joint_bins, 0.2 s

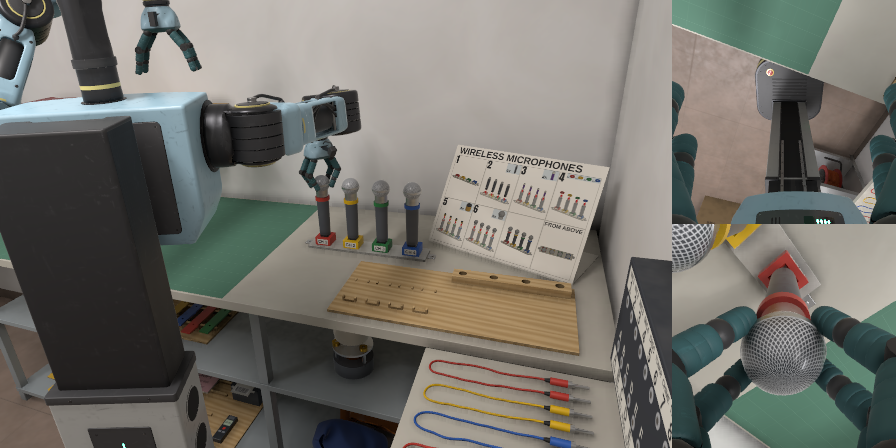R joints 86 35 -95 54 -88 83 77, 606 -301 978, 0 0 -100, -53 85 1, 30, tips 19 -23 130, 19 23 131, -19 24 130, -19 -25 131. L joints 145 -1 -129 51 -27 103 -51, 482 38 1338, 0 0 -100, 0 -100 0, 112, tips 19 66 131, 19 -66 131, -19 -66 131, -19 66 131. Torso joints 767. Base. Camera -741 -406 1441, 91 5 -40, 2 -100 -6

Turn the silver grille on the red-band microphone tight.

128 129 129 129 127 128 210 36 128 128 128 128 128 128 128 128 128 128 128 128 128 128 128 128 128 128 128 255 128 128 128 128 128 128 128 128 128 128 128 128 128 128 128 128
